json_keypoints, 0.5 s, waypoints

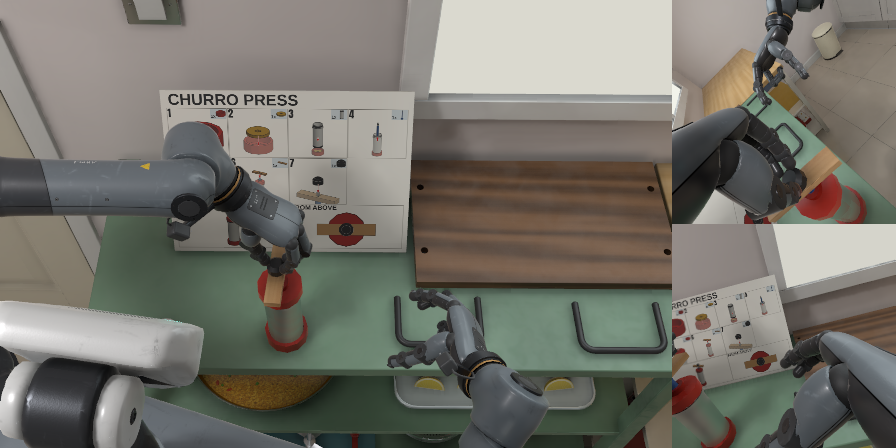R 443 -147 202, 6 76 -65, 100 -9 -1, 88, tips 17 -5 123, 28 99 125, 6 99 125, -13 40 66. L 471 65 242, 0 1 -100, -10 99 1, 14, tips 17 -31 123, 25 -61 125, 6 -61 124, -13 -42 61. Base. Camera -59 -193 1223, 52 17 -84, 31 -95 0
{"right": {"points": [435.0, -238.2, 280.2, 389.1, -142.5, 202.5, 496.5, -152.5, 201.6], "thumb": [16.7, -5.4, 123.4], "index": [28.4, 99.1, 124.7], "middle": [5.6, 99.0, 124.5], "ring": [-13.1, 40.3, 66.3]}, "left": {"points": [470.8, 63.4, 361.6, 469.6, 81.5, 241.8, 473.1, 47.8, 241.4], "thumb": [17.2, -30.7, 123.3], "index": [24.8, -61.3, 125.1], "middle": [5.6, -60.7, 124.4], "ring": [-13.4, -41.5, 60.6]}, "base": [0.0, 0.0, 0.000]}

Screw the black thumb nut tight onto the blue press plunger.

{"right": {"points": [435.7, -237.9, 280.1, 389.5, -142.2, 202.4, 497.2, -152.2, 201.4], "thumb": [16.3, -5.6, 123.1], "index": [28.4, 99.0, 124.7], "middle": [5.6, 98.7, 124.9], "ring": [-13.4, 40.5, 65.5]}, "left": {"points": [472.8, 63.6, 360.6, 484.7, 73.9, 240.6, 460.5, 53.6, 240.6], "thumb": [16.2, -31.5, 123.3], "index": [24.8, -58.3, 124.8], "middle": [5.6, -60.8, 125.1], "ring": [-13.4, -40.7, 63.4]}}
